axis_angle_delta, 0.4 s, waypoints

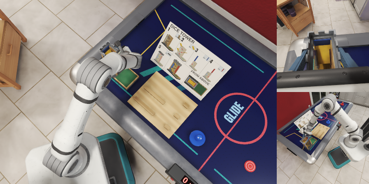R 552 -331 982, 67 38 -64, 50 -87 0, 77. Base. Camera -57 -289 2103, 29 -10 -95, -31 -95 0

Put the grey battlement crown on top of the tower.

position: 0.0 0.0 0.0; rotation: -0.40 0.29 0.87 0.5; gripper: 10.0
base: 0.0 0.0 0.0
